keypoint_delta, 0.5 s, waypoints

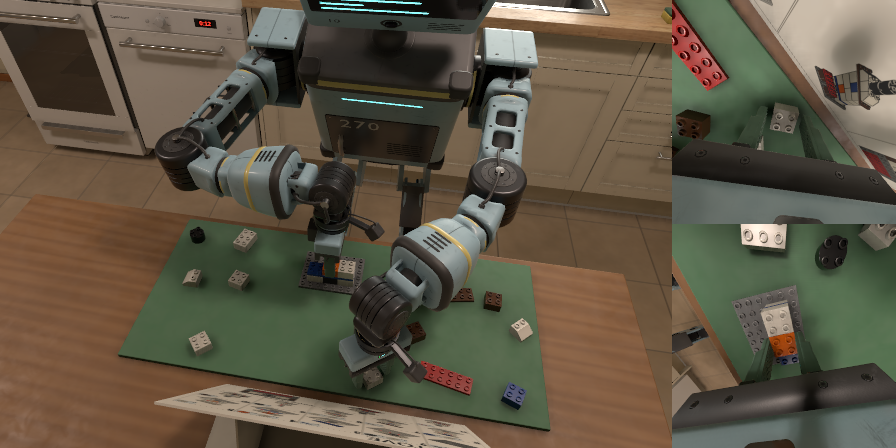R 1 780 633, 0 100 0, -17 0 -99, 31. L 72 812 411, 0 100 0, -89 0 -46, 46. Base. Camera 843, 1 72 69, 100 -1 0

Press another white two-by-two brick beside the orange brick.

R499501500500500486504500516 L500500500527500514473500486 B500500500
